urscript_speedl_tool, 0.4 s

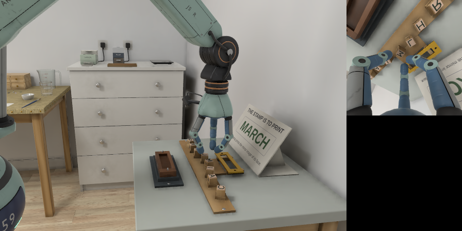R 113 282 666, 1 100 -1, 92 0 39, 24, tips 0 -36 147, 10 6 147, -10 6 147. Base. Camera 351, 1 28 96, 100 -2 0

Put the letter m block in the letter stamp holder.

speedl(in_tool([0.000, 0.005, 0.024, 0.01, 0.02, 0.07]), a=5)
rq_move(212)
set_thumb([0.000, 0.000, 0.000])
set_index([0.000, 0.000, 0.000])
set_middle([0.000, 0.000, 0.000])
set_base([0.000, 0.000, 0.000])
